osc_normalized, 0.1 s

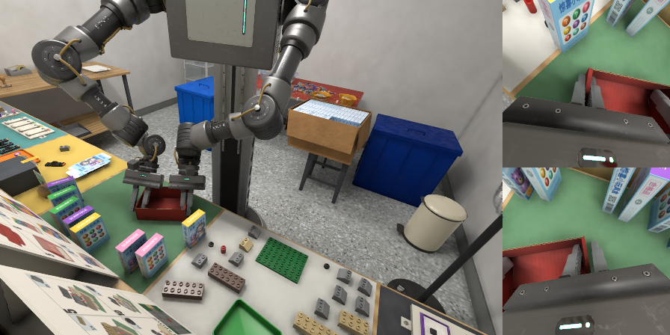R 476 -161 33, 66 2 -75, 23 -96 17, 20. L 440 -14 26, 62 14 -77, 23 -97 1, 6. Base. Camera 935 256 592, -81 -11 -57, -20 98 8

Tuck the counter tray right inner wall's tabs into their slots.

[0.001, 0.001, -0.019, 0.000, 0.000, 0.000, 0.63, 0.000, 0.000, 0.000, 0.000, 0.000, 0.000, 0.88, 0.000, 0.000, 0.000]
